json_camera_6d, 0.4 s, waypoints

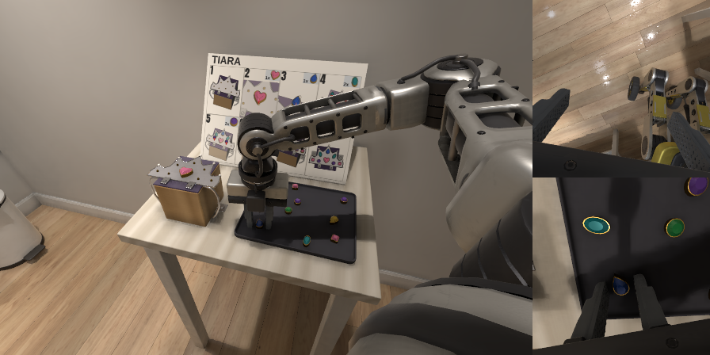R -15 95 533, 0 77 63, 99 6 -8, 29. L -419 168 -47, 0 77 63, 78 -40 49, 110. Base. Head -39 39. Camera 1190, 0 -78 -63
{"right": {"position": [-0.015, 0.095, 0.533], "rotation": [0.101, -0.630, 0.770, 0.995, 0.063, -0.078], "gripper": 0.029}, "left": {"position": [-0.419, 0.168, -0.047], "rotation": [-0.628, -0.492, 0.603, 0.778, -0.397, 0.487], "gripper": 0.110}, "base": [0.000, 0.000, 0.000], "head": [-0.680, 0.684]}

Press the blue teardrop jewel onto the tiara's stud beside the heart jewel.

{"right": {"position": [-0.015, 0.089, 0.529], "rotation": [0.105, -0.630, 0.770, 0.994, 0.066, -0.082], "gripper": 0.007}, "left": {"position": [-0.419, 0.168, -0.047], "rotation": [-0.628, -0.492, 0.603, 0.778, -0.397, 0.487], "gripper": 0.110}, "base": [0.000, 0.000, 0.000], "head": [-0.678, 0.684]}
